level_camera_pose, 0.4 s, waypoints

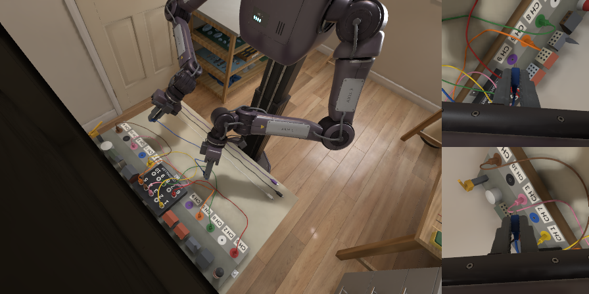R -213 683 569, -64 73 -24, 74 67 8, 11. L 20 681 326, -17 85 -50, -10 -52 -85, 11. Base. Camera 1661, 8 84 54, 99 -10 0
R447671392436573476574567508011 L505670332483585450490448415011 B500500500

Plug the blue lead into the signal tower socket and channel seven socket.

R440673376449573456586548480000 L480672331466578448529456415000
